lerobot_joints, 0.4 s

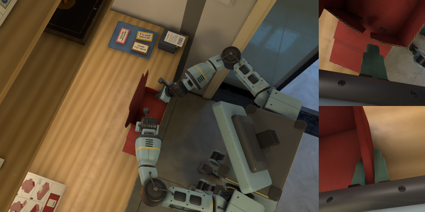R joints 104 36 -105 97 46 -55 70, 611 -163 27, 57 9 -82, 15 -99 0, 9. L joints 118 23 -104 88 93 -72 -5, 548 82 100, 10 -7 -99, -93 -36 -7, 0. Torso joints 446. Base. Camera 392 440 1591, 10 -33 -94, -88 -47 7
{"right_j1.pos": 104.5, "right_j2.pos": 36.1, "right_j3.pos": -105.0, "right_j4.pos": 96.8, "right_j5.pos": 46.3, "right_j6.pos": -54.7, "right_j7.pos": 70.5, "right_grip.pos": 8, "left_j1.pos": 117.7, "left_j2.pos": 22.7, "left_j3.pos": -104.5, "left_j4.pos": 87.7, "left_j5.pos": 92.6, "left_j6.pos": -72.1, "left_j7.pos": -4.6, "left_grip.pos": 0, "t1.pos": 446.4, "forward.pos": 0.0, "left.pos": 0.0, "turn_left.pos": 0.0}

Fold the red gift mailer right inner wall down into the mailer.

{"right_j1.pos": 105.2, "right_j2.pos": 36.0, "right_j3.pos": -106.0, "right_j4.pos": 97.1, "right_j5.pos": 46.2, "right_j6.pos": -54.3, "right_j7.pos": 71.5, "right_grip.pos": 0, "left_j1.pos": 108.9, "left_j2.pos": 41.7, "left_j3.pos": -98.4, "left_j4.pos": 116.0, "left_j5.pos": 63.5, "left_j6.pos": -67.8, "left_j7.pos": 44.2, "left_grip.pos": 0, "t1.pos": 445.7, "forward.pos": -0.1, "left.pos": 0.0, "turn_left.pos": 0.0}
